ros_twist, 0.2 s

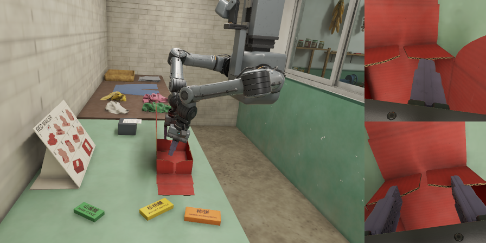R 438 11 88, 0 0 -100, -98 19 0, 70. L 505 258 119, 28 -5 -96, 90 -33 28, 0. Base. Camera 777 1309 643, -27 -91 -32, -96 26 7

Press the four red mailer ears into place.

right_twist: {linear: {x: 0.000, y: 0.000, z: 0.000}, angular: {x: 0.00, y: 0.00, z: 0.00}}
right_gripper: {position: 0.069}
left_twist: {linear: {x: -0.016, y: -0.001, z: 0.005}, angular: {x: 0.41, y: -0.15, z: -1.32}}
left_gripper: {position: 0.017}
cmd_vel: {linear: {x: 0.000, y: 0.000}, angular: {z: 0.00}}
